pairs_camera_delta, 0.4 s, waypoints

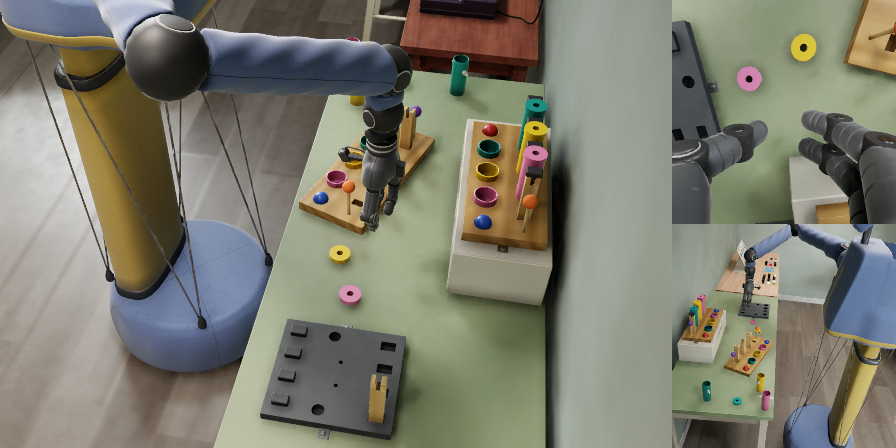R 87 -21 1651, 0 71 71, 37 -66 66, 31, tips 0 -27 177, 15 26 178, -15 26 178. Base. Camera 1353, 1 -71 -70

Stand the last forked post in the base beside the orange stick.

position x=-3 y=+103 z=-111 rotation rx=-0.5 ry=-3.0 rz=-3.3 grip=-1 thumb thumb_x=+0 thumb_y=+0 thumb_z=+0 index index_x=+0 index_y=+0 index_z=+0 middle middle_x=+0 middle_y=+0 middle_z=+0 | base forward=+0 left=+0 turn_left=+0.0
